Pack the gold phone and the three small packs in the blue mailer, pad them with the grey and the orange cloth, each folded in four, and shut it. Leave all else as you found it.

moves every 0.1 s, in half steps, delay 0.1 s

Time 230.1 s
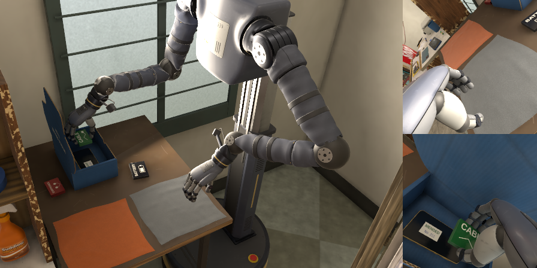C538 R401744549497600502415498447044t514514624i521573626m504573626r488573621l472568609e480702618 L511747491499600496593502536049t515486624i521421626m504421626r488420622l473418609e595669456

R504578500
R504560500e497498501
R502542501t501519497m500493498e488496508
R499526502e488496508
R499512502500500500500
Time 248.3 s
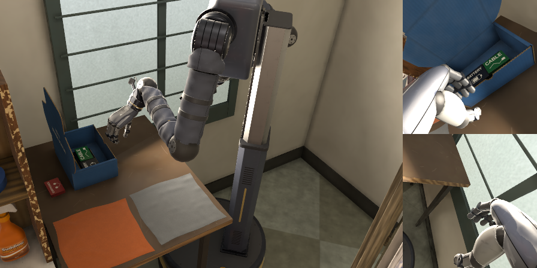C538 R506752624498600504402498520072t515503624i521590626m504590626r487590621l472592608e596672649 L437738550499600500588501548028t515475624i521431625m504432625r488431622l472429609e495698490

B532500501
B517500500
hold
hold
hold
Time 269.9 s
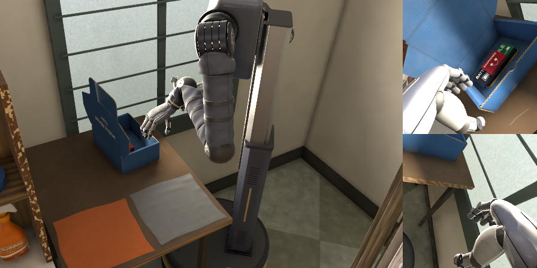C538 R505753621499600504401499514072t515503624i521590626m504590626r487590621l472592608e597672650 L472738556500600496595502533062t515492624i521415625m504415625r487415621l473412609e527701492

B500500563
R494500500 L496502498 B500500569
B500500573
B500500575
B500500574
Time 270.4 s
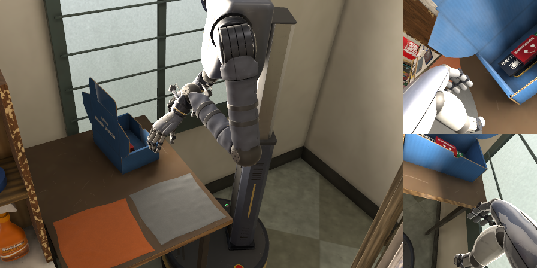C538 R495752611498600504400498492072t515503624i521590626m504590626r487590621l472592608e576672661 L477738541500600496585502553062t515492624i521415625m504415625r487415621l473412609e546700490

B500500571
B500500566
L497500501 B500500559
B500500549
B500500538
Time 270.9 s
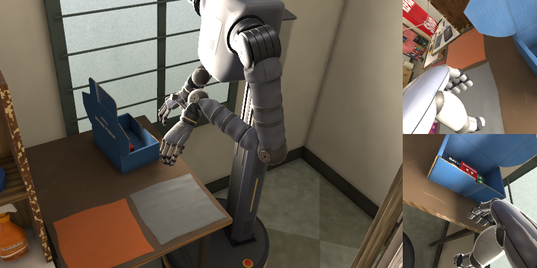C538 R486752597497600503406498466072t515503624i521590626m504590626r487590621l472592608e551672666 L487737525501600496568502573062t515492624i521415625m504415625r487415621l473412609e566700494

R502500501 B500500525
L499500502 B500500512
R501500503
hold
hold
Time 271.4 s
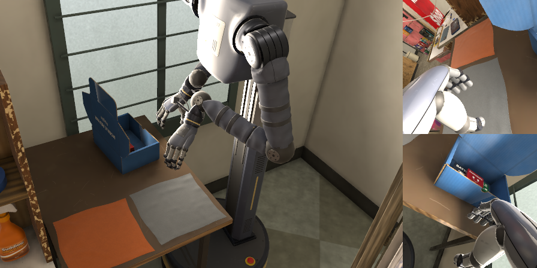C538 R484752593497600503409498459072t515503624i521590626m504590626r487590621l472592608e543672667 L491737521501600496562502578062t515492624i521415625m504415625r487415621l473412609e573700496

hold
R507502477500496500500t500503501i500499500m500499500r500498500l500497501 L516506487500506500500t500498500i500502500m500502500r500502500l500501500
R516504450500494500500t500511501i500491500m500490500r500490500l500488501 L530514474500512500500t500490500i500510500m500510500r500510500l500509500
R526504426500490500500t500512500i500489500m500488500r500488500l500486501 L546522461500518500500t500488500i500512500m500512500r500512500l500511500
R533504410500488500500i500489500m500488500r500488500l500489500 L557526452500522500500t500489500i500512500m500512500r500512500l500510499
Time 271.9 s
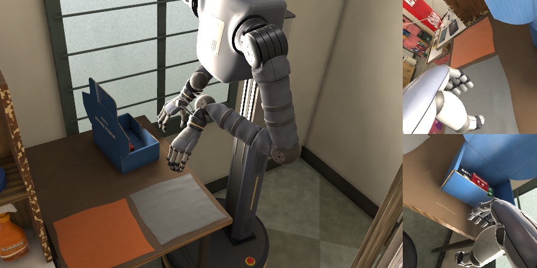C538 R487753586497600503410498456060t515510625i521584626m504584626r487584621l472583610e545674664 L495739517501600496567502574050t515486625i521421625m504421625r487421622l473418610e576698492

R533506403500486500500t500509500i500488500m500487500r500488500l500491500e508542438 L563530446500524500500t500492500i500505500m500505500r500505500l500503500
R532506401500486500500t500509500i500495500m500494500r500495500l500496500e488546445 L566530445502524501500t500497500i500504500m500504500r500503500l500504500
R531506403500486500500t500508500i500494500m500495500r500495500l500497500e471548449 L565530447503526499500t500497500l500504500
R531506403499486497500t500503499i500495499m500497499r500498500e458552450 L564530449501526498500t500497499i500503499
R533506403499486497500t500502500i500497500e448554448 L565532447500524500500t500499500i501500500
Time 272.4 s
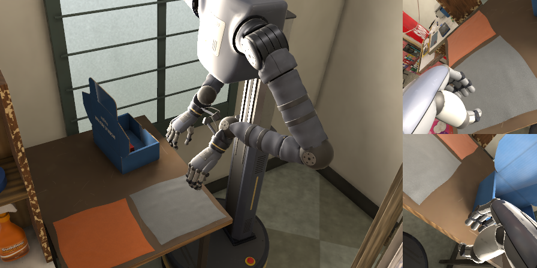C538 R496755560496600503417498445033t515523625i521571626m504571626r487571622l472573610e544686648 L513748503501600496582501557030t515476625i521431625m504431625r487430622l473428609e591680468

R533506403500486500500t500505499i500497499m500498499e463542437 L565530447500524500500i500499500
R532506405500488500500t500501500i500501500m500501500e488528428 L561528447500524500500
R531506413499488497500i500501500m500501500 L556526454500522500500
R524504432498490499500 L543520464500516500500
R515502452498492499500 L530514475500512500500
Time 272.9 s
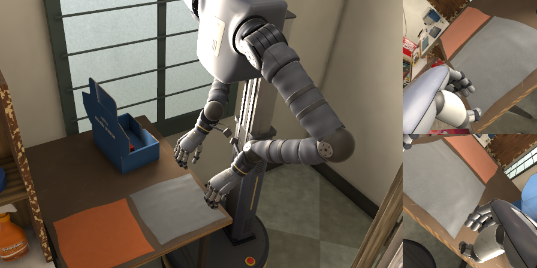C538 R504756536497600502423499436029t515525624i521569625m504569625r487570622l472572610e537696630 L528755490500600496592502539030t515476624i521431625m504431625r487430622l473428609e595659453

R507500477 L513506488
R502500494
R502500501500500500500 L499500502
hold
R500502500 L500504500
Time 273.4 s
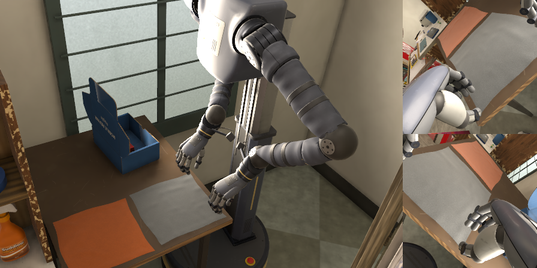C538 R506757530497600502426499433030t515525624i521569625m504570625r487570622l472572610e537697625 L532757487500600497594502534030t515476624i521431625m504431625r487430622l473428609e595655451

R499518497 L501518498
R498534495 L501534498499500497500
R497536497 L501536498
R499530497 L500530500500500500500
R500526500 L500522500e495516507
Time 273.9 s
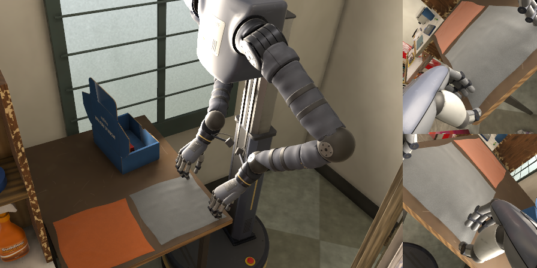C538 R506763529497600502426499433030t515525624i521569625m504570625r487570622l472572610e536698623 L532763486501600496594501534030t515476624i521431625m504431625r487430622l473428609e595659453

R500520500 L500518500
R500512500 L498512499
R499506502 L500506500
R499506502
Lt501499500i500500501m500499500
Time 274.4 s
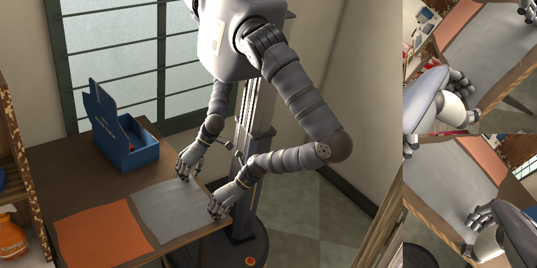C538 R506766529497600502426499433030t514524624i521569625m504570625r487570622l472572610e535698622 L532766487500600496594501534030t514476624i521431625m504431625r487430622l473428609e594662454

Rt501503500i500496500m500497500r500496500l500496500 Lt501495500i500503501m500504500r500504500l500504500
Rt501504500m500496500r500495500l500495500 Lt501494500i500504500r500505500l500505500
Ri500496500m500496500r500495500l500494500 Li500506500m500505500r500505500l500505500
Rt501505500i500495500m500496500r500495500l500494500 Lt501492500i500506500m500505500r500505500l500505500
Ri500495500m500496500r500495500l500494500 Li500505500m500505500r500505500l500505500
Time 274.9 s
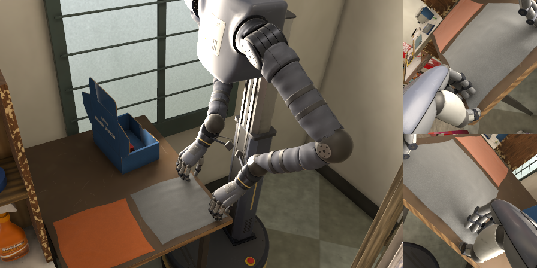C538 R506766529497600502426499433026t514525624i521566625m504566625r487565622l472567610e535698622 L532766487500600496594501534025t514475625i521434625m504435625r487434622l473433609e595662454

Rt501505500i500495500m500496500r500495500l501494500 Lt501491499i500506500m500505500r500505500l500505500
Rt501506500i500495500m500496500r500495500l501494500 Lt501490499i500506500m500505500r500505500l500505500
Rt501507500i500495500m500496500r500495500l500494500 Lt501489499i500506500m500505500r500505500l500505500
Rt501508499i500495500m500496500r500495500l500494500 Li500507500m500505500r500505500l500505500
Rt501509499i500494500m500496500r500495500l500494499 Lt502487498i500507499m500505500r500505500l500505500
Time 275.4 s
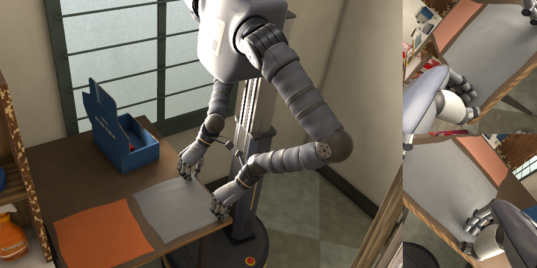C538 R506766529497600502426499433018t514526625i521558626m504560625r487557622l472557610e535698622 L532766487500600496594501534015t513473626i521442626m504443625r487442622l473441609e595662454

Rt501510499i500494500m500496500r500495500l500494499 Lt502486498i500508499m500505500r500505500l500505500
Ri500494499m500495500r500495500 Lt502486498i500507498m500505500r500505500l500505500
Rt500506500i500494499m500495500r500495500 Lt502486498m500505500r500505500l500505500
Rt500505500i500495499m500495500r500496500 Lt502485498m500504500r500504500
Rt500506500m500495500 Lt502484498
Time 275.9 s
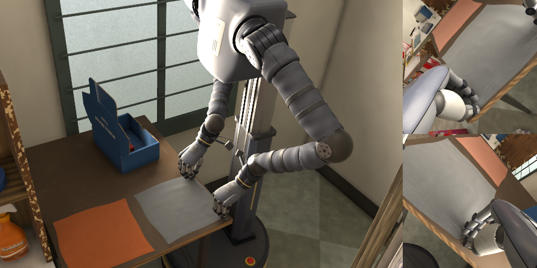C538 R506766529497600501426498433000t515536625i522551626m504552625r487549622l472550609e535698622 L533766487501600497594500534003t513470627i521452624m504452626r487451622l472450609e595661454

Rt500508499i499497499m500495500 Lt502483498
Rt500510497i498493498m500498499 Lt503478494i500502499m500503498
Rt502521492i498487495m500495497 Lt504466488i499509496m501506496
Rt503531486i498482492m501493495 Lt505457483i499513494m501508495
Rt504532485i497481491m501492495 Lt504465484
